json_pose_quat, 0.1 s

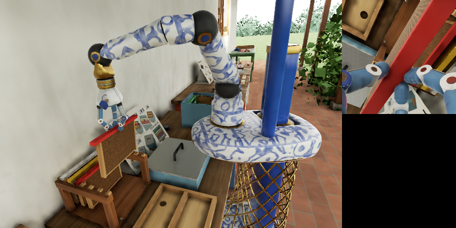R 526 180 354, 0 0 -100, 91 -42 0, 17, tips 0 -22 146, 10 10 143, -10 10 143. Base. Camera 310 818 649, 1 -92 -38, -100 2 -8
{"arm": {"position": [0.526, 0.180, 0.354], "rotation": [0.000, -0.841, -0.541, -0.001], "gripper": 0.017, "thumb": [0.000, -0.022, 0.146], "index": [0.010, 0.010, 0.143], "middle": [-0.010, 0.010, 0.143]}, "base": [0.000, 0.000, 0.000]}

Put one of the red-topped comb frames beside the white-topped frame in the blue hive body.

{"arm": {"position": [0.509, 0.149, 0.358], "rotation": [0.002, -0.841, -0.541, 0.001], "gripper": 0.002, "thumb": [0.000, -0.011, 0.142], "index": [0.006, 0.003, 0.140], "middle": [-0.006, 0.004, 0.140]}}
